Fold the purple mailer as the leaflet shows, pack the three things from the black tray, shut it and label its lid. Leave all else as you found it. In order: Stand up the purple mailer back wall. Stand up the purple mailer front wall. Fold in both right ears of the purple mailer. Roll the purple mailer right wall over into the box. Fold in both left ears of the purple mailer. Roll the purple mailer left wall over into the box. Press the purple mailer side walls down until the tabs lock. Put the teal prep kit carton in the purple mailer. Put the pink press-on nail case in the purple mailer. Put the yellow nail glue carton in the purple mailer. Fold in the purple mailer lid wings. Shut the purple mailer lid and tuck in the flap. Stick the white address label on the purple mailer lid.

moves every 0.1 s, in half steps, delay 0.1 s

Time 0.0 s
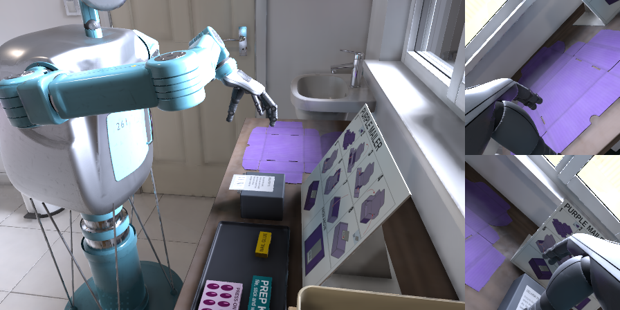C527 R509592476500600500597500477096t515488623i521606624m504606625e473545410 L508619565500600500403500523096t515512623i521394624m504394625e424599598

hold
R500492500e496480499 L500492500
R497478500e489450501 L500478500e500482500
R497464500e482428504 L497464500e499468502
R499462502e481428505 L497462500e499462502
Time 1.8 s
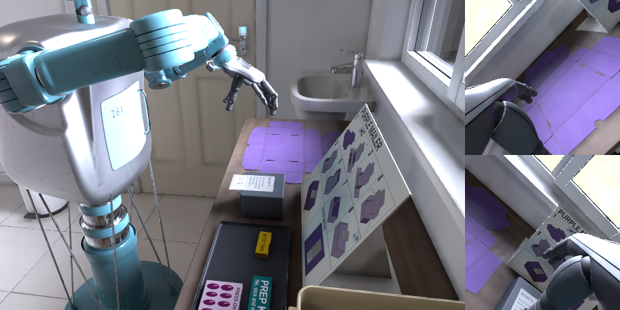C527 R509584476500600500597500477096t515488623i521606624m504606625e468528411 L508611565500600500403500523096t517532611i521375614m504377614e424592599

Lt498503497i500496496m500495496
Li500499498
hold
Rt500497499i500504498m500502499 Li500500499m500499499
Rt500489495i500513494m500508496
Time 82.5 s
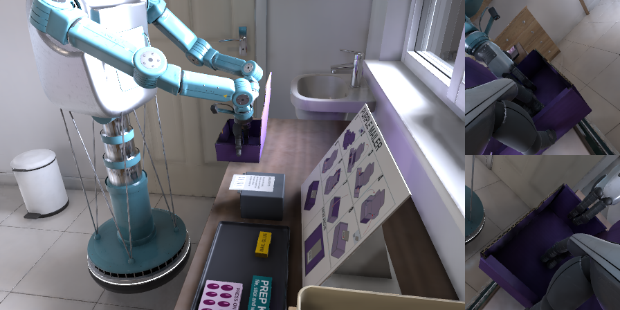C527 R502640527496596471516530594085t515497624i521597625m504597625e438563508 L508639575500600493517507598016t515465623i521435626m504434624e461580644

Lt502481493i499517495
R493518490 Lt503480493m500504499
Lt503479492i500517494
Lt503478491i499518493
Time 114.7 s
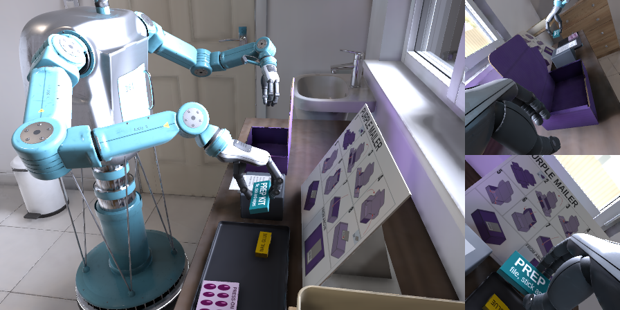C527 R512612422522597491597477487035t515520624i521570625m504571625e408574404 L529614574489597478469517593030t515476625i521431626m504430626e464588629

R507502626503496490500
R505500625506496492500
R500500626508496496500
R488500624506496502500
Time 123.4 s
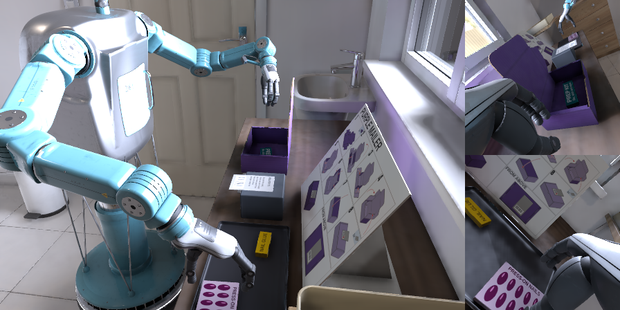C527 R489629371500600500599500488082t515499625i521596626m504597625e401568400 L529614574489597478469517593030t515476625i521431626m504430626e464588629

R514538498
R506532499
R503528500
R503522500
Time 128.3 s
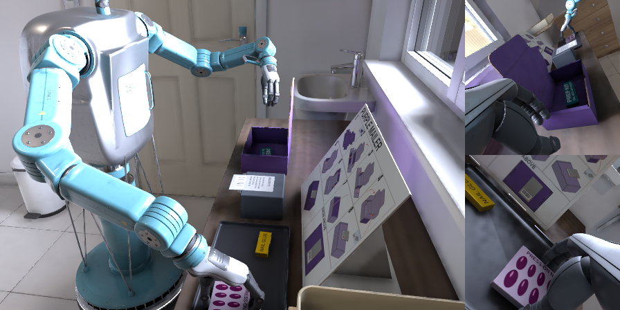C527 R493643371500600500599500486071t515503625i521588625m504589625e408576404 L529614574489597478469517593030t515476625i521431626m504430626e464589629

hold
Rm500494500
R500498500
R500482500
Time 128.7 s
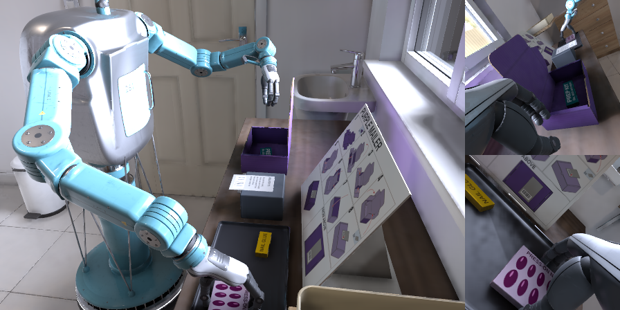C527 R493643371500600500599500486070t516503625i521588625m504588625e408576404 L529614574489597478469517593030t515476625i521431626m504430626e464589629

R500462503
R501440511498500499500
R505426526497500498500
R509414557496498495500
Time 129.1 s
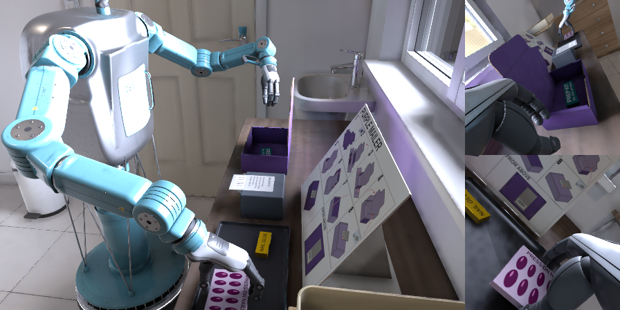C527 R493634372501600499599499486070t516503625i521588625m504588625e405572402 L529614574489597478469517593030t515476625i521431626m504430626e464589629

R513410585496498492500
R515424602494498491500
R517444606494498488500
R519464613494498485500
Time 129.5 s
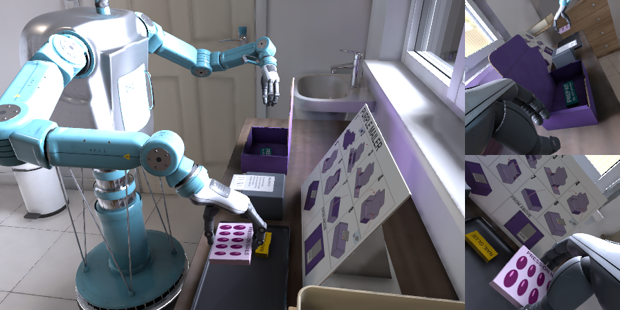C527 R496617390507600494599493487070t516503625i521588625m504588625e398564399 L529614574489597478469517593030t515476625i521431626m504430626e464589629

R519476620493498482500
R518488622495498484500
R519496620498498483500e523532510
R518502617501498483500e531542516
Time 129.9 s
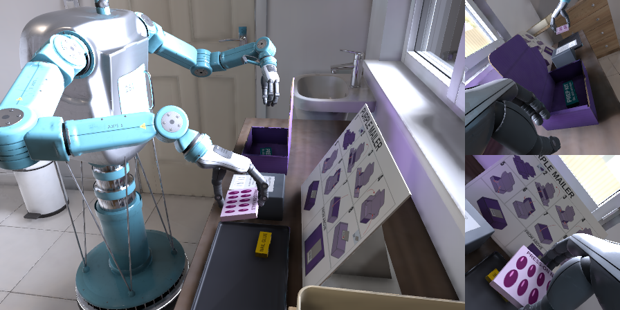C527 R501613415519598490597480489070t516503625i521588625m504588625e398566399 L529614574489597478469517593030t515476625i521431626m504430626e464589629

R518500617502496484500
R520500619504496491500
R521500617506496495500
R520500616507496498500
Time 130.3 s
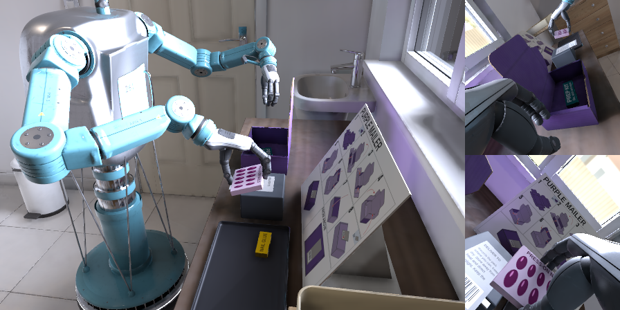C527 R505613440528596492595472491070t516503625i521588625m504588625e406577404 L529614574489597478469517593030t515476625i521431626m504430626e464589629

R517500616507496498500
R507500619508498503500
R499500620508498509500e570538563
R502500620506496512500e575528570
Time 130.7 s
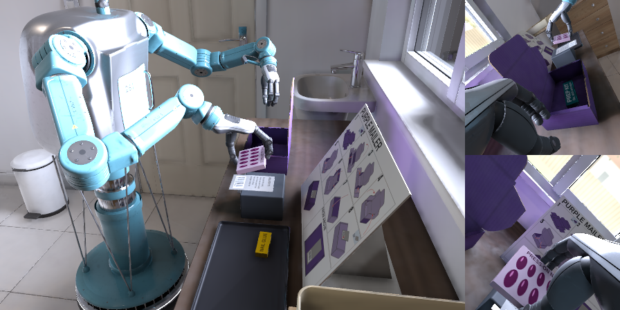C527 R508613466527596498596473491070t516503625i521588625m504588625e420589415 L529614574489597478469517593030t515476625i521431626m504430626e464589629

R511502617505496514500e579522581
R520510619504498518500e581516595
R528516617503498520500e578510602
R529518613501498518500e568502602
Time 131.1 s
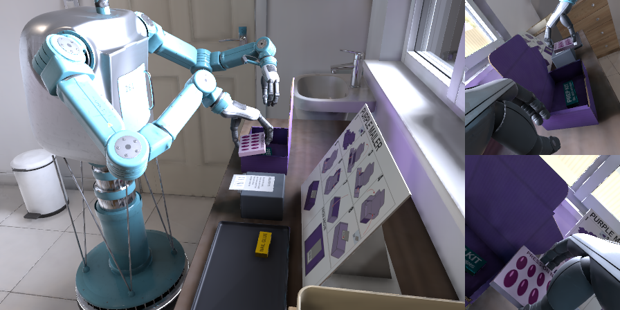C527 R511614491516599502598484492070t516503625i521588625m504588625e436594432 L529614574489597478469517593030t515476625i521431626m504430626e464588629

R530520606499498514500e557496597
R530520596499498512500
R530520589498498509500
R530518579498498509500
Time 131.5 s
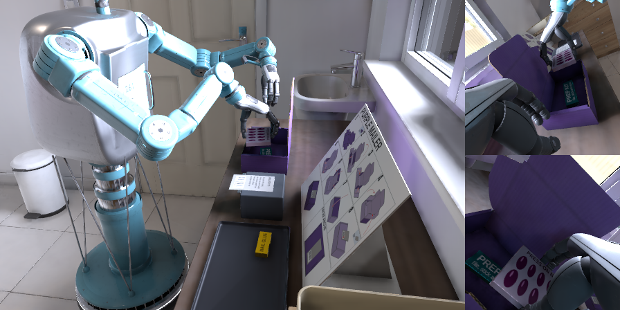C527 R517619513505600501600495493070t516503625i521588625m504588625e449593453 L529614574489597478469517593030t515476625i521431626m504430626e464589629

R528518569498498509500
R518510542
R506504515
hold
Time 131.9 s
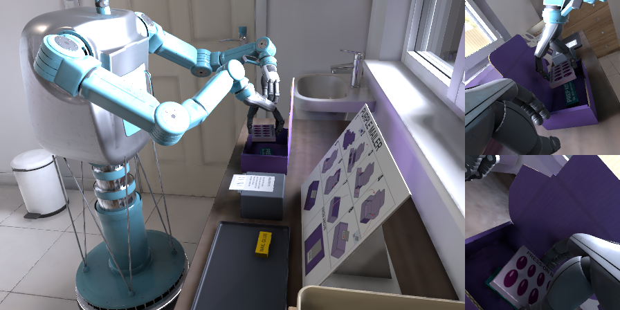C527 R521621525500600499600500495070t516503625i521588625m504588625e455590468 L529614574489597478469517593030t515476625i521431626m504430626e464589629

hold
R504532498
R508562499
R507570498t499514500
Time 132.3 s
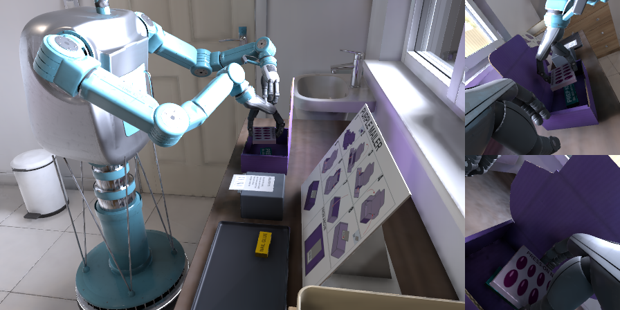C527 R522626524500600500600500495070t516503625i521588625m504588625e454591468 L529614574489597478469517593030t515476625i521431626m504430626e464588629

R506556499e492512501
R503546500
R501536498
R500526500
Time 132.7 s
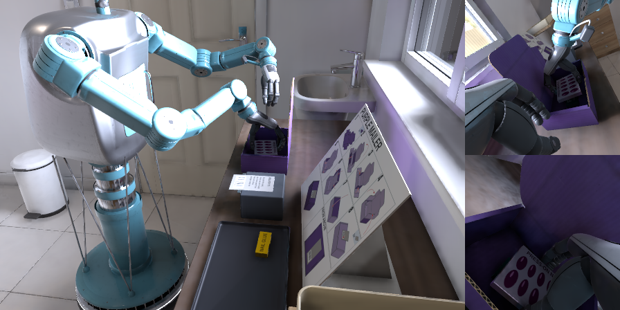C527 R523637524500600500600500495070t515503624i521588625m504588625e452594469 L529614574489597478469517593030t515476625i521431626m504430626e464589629

R500518500t500510500i500494500m500495499
R500510500t500503500i500498500m500498500
Rt500499500i500501500m500501500
Rt500499500i500502500m500502500
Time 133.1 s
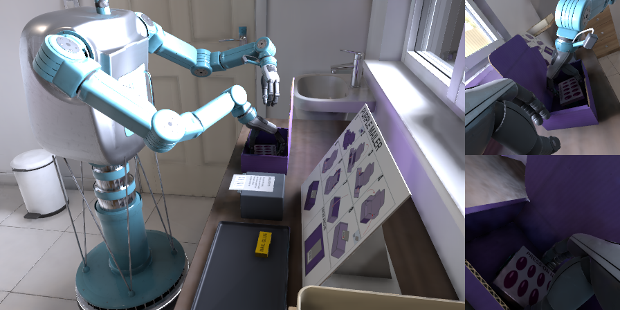C527 R523641524500600500600500495072t515502624i521588625m504588625e451596469 L529614574489597478469517593030t515476625i521431626m504430626e464589629

Rt500499500i500502500m500502500
Rt500498500i500503500m500503500
Rt500495500i500507500m500507500
hold
Rt500498500
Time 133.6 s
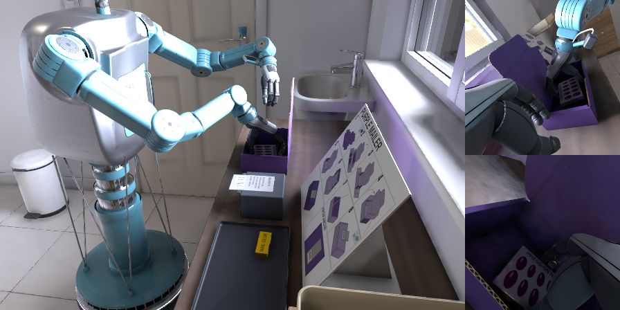C527 R523641524500600500600500495082t515497624i521594625m504594625e451596469 L529614574489597478469517593030t515476625i521431626m504430626e464589629

hold
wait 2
R500478500
R500450500
R499422502
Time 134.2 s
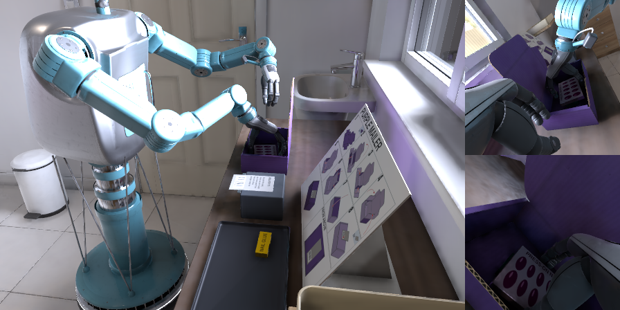C527 R523639524500600500600500495086t515496624i521597625m504597625e451595469 L529614574489597478469517593030t515476625i521431626m504430626e464589629

R494408498t500502500i500499500m500499500
R485414481502502494500e510482470
R472432454503504487500t500503500i500497500m500497500e492498441
R458450410505504481500t500503500i500498500m500499500e467516402
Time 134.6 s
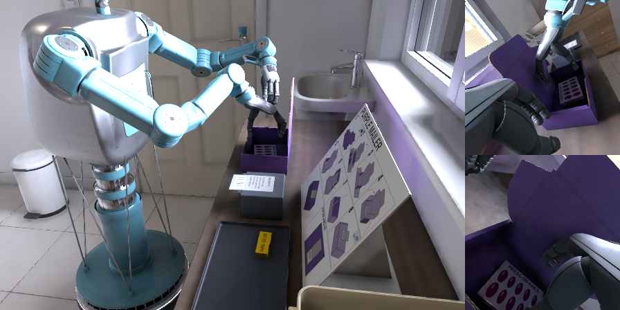C527 R522622523502600501600498494083t515498624i521596625m504596625e454591466 L529614574489597478469518593030t515476625i521431626m504430626e464589629

R448462374504504478500t500507501i500495501m500497500e443522373
R452478362502506481500t500505500i500496500m500495500e428516370
R465492365499506484500t500503500i500498500m500499500e424504382
R477500369497506485500t500506500i500497500m500498500e421494392
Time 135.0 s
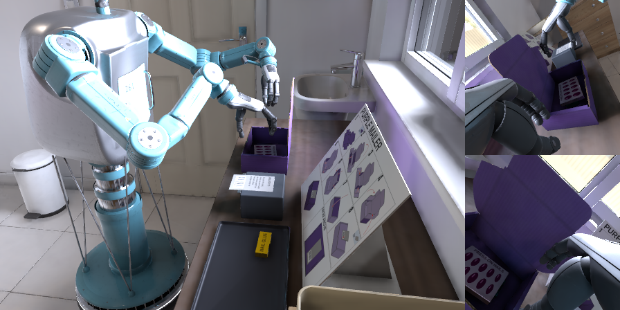C527 R513613500517598503598483490074t515503625i521591626m504593625e443595442 L529614574489597478469518593030t515476625i521431626m504430626e464588629

R484502369495506486500t500503500m500496500e421484402
R490502369496506489500t500504500i500496500m500495500e421472412
R496502371495506494500t500503500i500494500m500495500e427464421
R507504369495506506500t500503500i500497500m500495500e446454436
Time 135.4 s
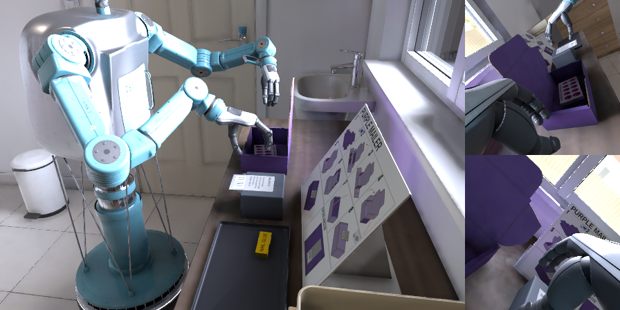C527 R509613472527596499595473487066t515508625i521588626m504589625e426591421 L529614574489597478469518593030t515476625i521431626m504430626e464589629

R518508368498506519500t500503500i500496500m500495500e468448450
R525508368500506523500t500503500i500496500m500495500
R524514373500506523500t500503500m500495500
R517520379501506521500t500504500i500496500m500495500
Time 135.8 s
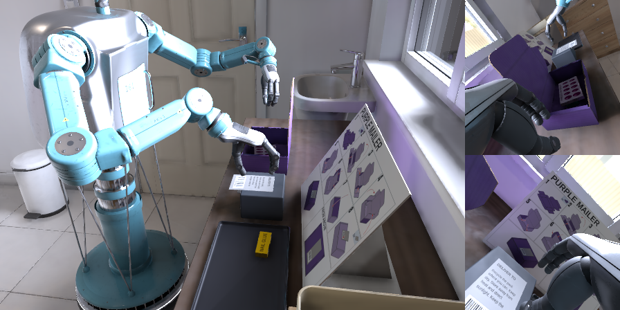C527 R511614444518598497597482483057t515511625i521583626m504583625e418581410 L529614574489597478468517593030t515476625i521431626m504430626e464588629

R507528389504504518500i500495500m500495500
R499540399503504515500t500504500i500495500m500495500
R494548412503504512500t500504500i500495500m500496500
R496534446501504508500t500504500m500497500
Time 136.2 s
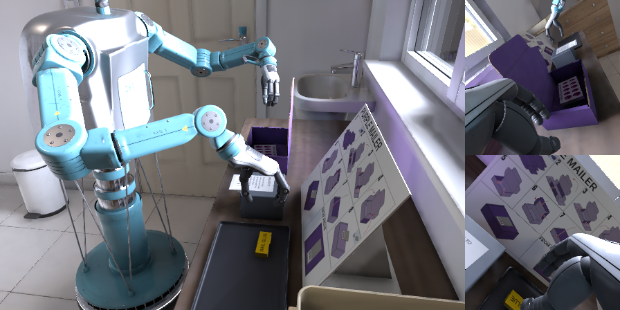C527 R513620420504600499598496480047t515515625i521577626m504577625e416577407 L529614574489597478469517593030t515476625i521431626m504430626e464588629

R497514480500502503500t500501500m500499500
Rt500505499i500496499m500498499
Rt500502500i500499500m500499500
Rm500500501
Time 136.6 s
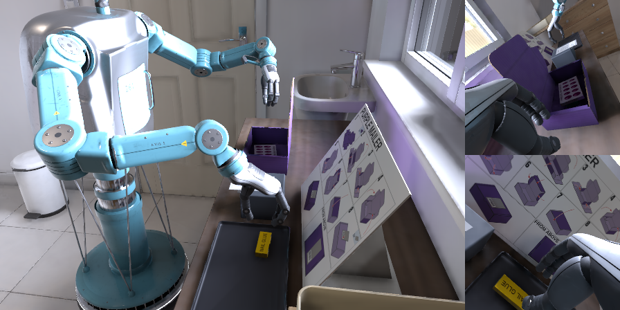C527 R512625413500600500598500479040t515519624i521573626m504574625e416577407 L529614574489597478469517593030t515476625i521431626m504430626e464588629

Rm500501500
R502516501i500501500
R502544504
R501562506
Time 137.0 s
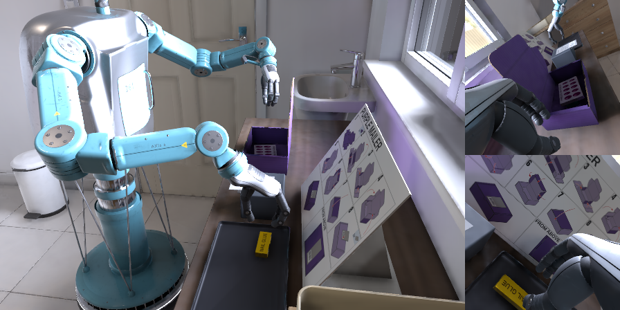C527 R512627413500600500598500478039t515520625i521573626m504574625e416577407 L529614574489597478469517593030t515476625i521431626m504430626e464588629

R501560506500502500500
R500548503
R502538501
R500532500
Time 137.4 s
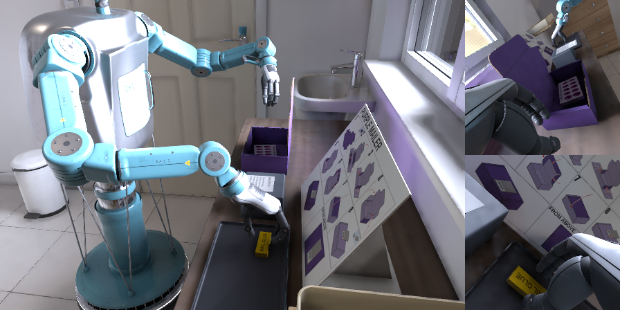C527 R512639414500600500597500478039t515520625i521574626m504574625e417582410 L529614574489597478469517593030t515476625i521431626m504430626e464588629

R500526500
R500516500
hold
hold
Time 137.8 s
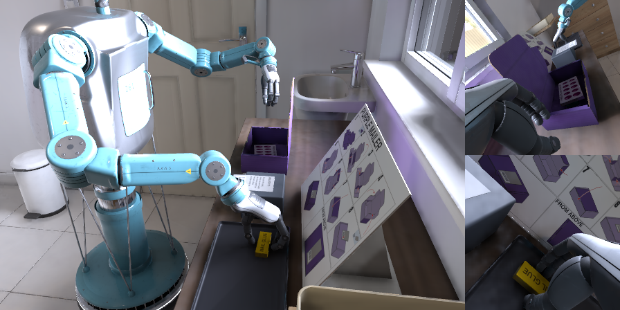C527 R512643414500600500597500478039t515520625i521574626m504574625e417584411 L529614574489597478469517593030t515476625i521431626m504430626e464588629

Rt500503500i500496500m500498501
Rt500506500i500494500m500496501
Ri500494500m500496500
Rt500505500i500494500m500494500
Rt500505500i500494500m500494500
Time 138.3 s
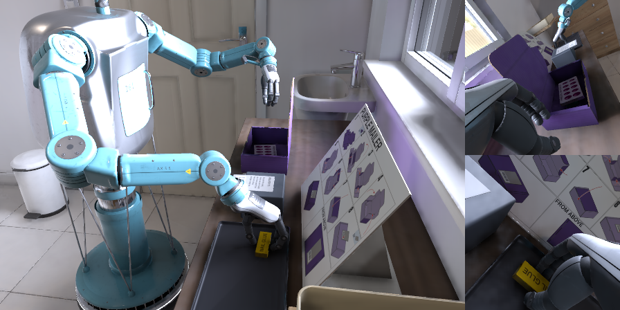C527 R512643414500600500597500478031t515524625i521569626m504571626e417584411 L529614574489597478469517593030t515476625i521431626m504430626e464588629

Rt500505500i500494500m500495500
R500502500t500500499i500499500
Rt500506498i500495498
Rt501511497i500492497m500497498
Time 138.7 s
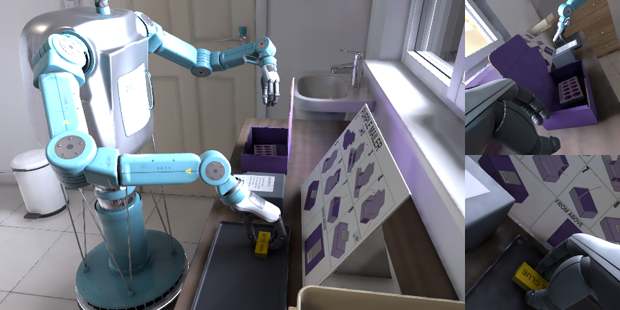C527 R512643414500600500597500478025t515526625i521566626m504566626e417584411 L529614574489597478469517593030t515476625i521431626m504430626e464588629

Rt501516496i500490497m500496498
hold
hold
R500484500t501514497
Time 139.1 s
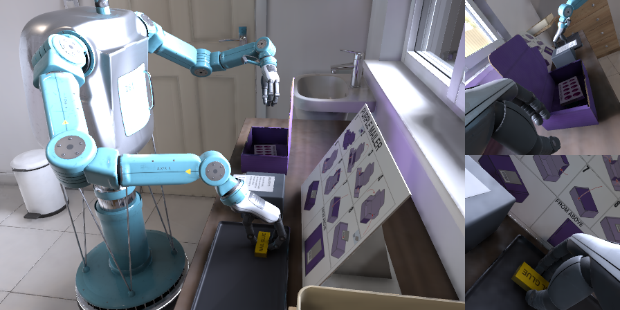C527 R512643414500600500597500478023t515527624i522564625m504566625e417584411 L529614574489597478469517593030t515476625i521431626m504430626e464588629

R500462503
R501440508500500497500e498474483
R503424520498498496500
R503410542496498495500
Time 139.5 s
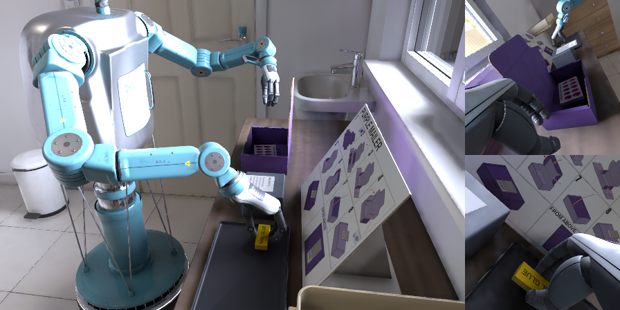C527 R512636415501600500597499478023t515527624i522565625m504566625e416582409 L529614574489597478469517593030t515476625i521431626m504430626e464589629

R505404569498498493500
R506418588498496486500
R505440599496494479500
R501464607497494478500
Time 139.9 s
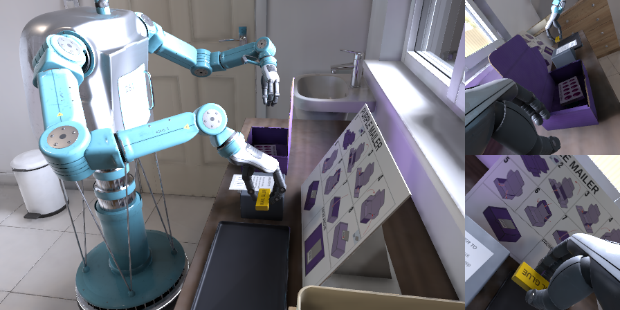C527 R514618428508600497598492480023t515527624i522565625m504566625e418578408 L529614574489597478469517593030t515476625i521431626m504430626e464589629

R497484613499496479500
R487496616500496480500e517536531
R478500617502494481500
R468502614503494487500
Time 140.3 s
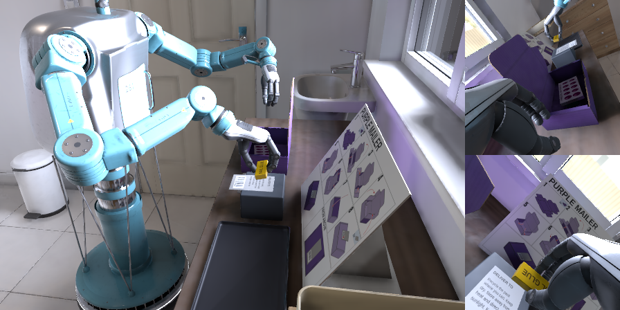C527 R513613451524597496596476483023t515527624i522565625m504566625e421585413 L529614574489597478469517593030t515476625i521431626m504430626e464589629

R465502612504494495500
R481500611506494502500
R503500611505494506500e561524569
R518500612503494512500t502514497e576512581
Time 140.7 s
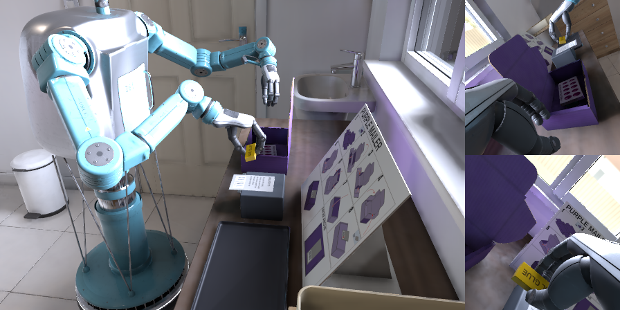C527 R508613476529596500595471486023t515527624i522565625m504566625e426594423 L529614574489597478469517593030t515476625i521431626m504430626e464588629

R526504613503494520500e581504592
R535512612500494523500e576498601
R540520609499494524500e568490605
R539526600499494522500e556484598
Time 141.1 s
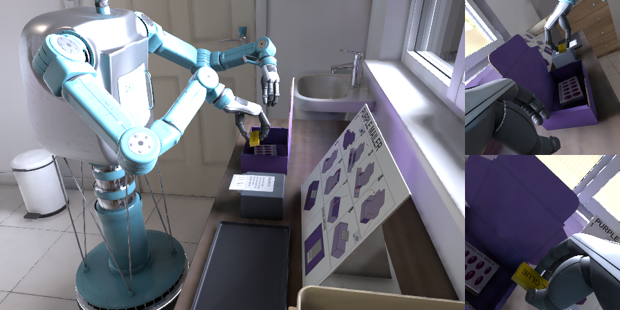C527 R513614499517599502598483490023t515527625i522565625m504566625e443595442 L529614574489597478469517593030t515476625i521431626m504430626e464588629

R536526591498496516500
R533526578496496512500
R529524567497496510500
R518516542498498506500
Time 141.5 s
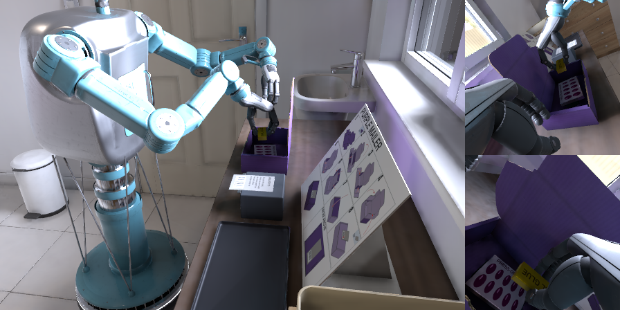C527 R520619519503600500600497493023t515527625i522565625m504566625e453591463 L529614574489597478469517593030t515476625i521431626m504430626e464588629

hold
hold
hold
R507534498
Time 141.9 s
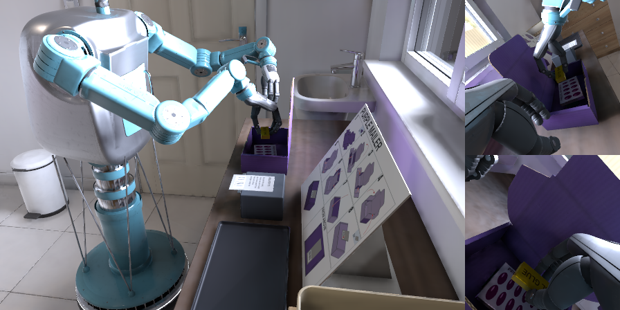C527 R522621524500600499600500494023t515527625i522565625m504566625e455590469 L529614574489597478469517593030t515476625i521431626m504430626e464588629

R510566497
R508570496
R504552498
R501536498
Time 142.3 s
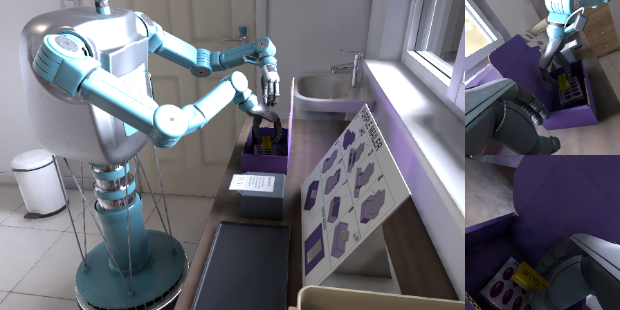C527 R524632524500600499600500494023t515527625i522565625m504566625e453593469 L529614574489597478468517593030t515476625i521431626m504430626e464588629

R500526500t502511497i499493498m500497499
R500514500t501504499i500498499m500499499
Rt500499500i500501500m500501500
Rt500499500i500501500m500501500
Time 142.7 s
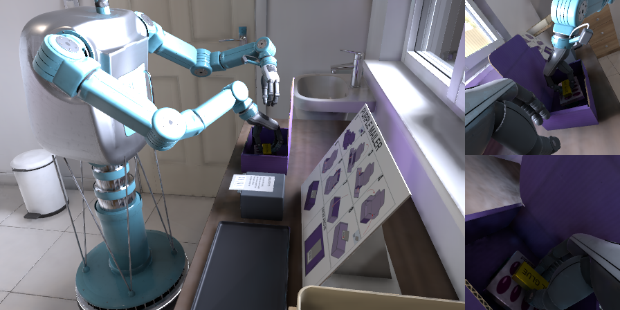C527 R524637524500600500600500494024t516527625i521565625m504566625e451595470 L529614574489597478469517593030t515476625i521431626m504430626e464588629

Rt500498500i500501500m500502500
Rt500497500i500502500m500502500
Rt500494500i500506500m500505500
Rt500492500i500509500m500506500
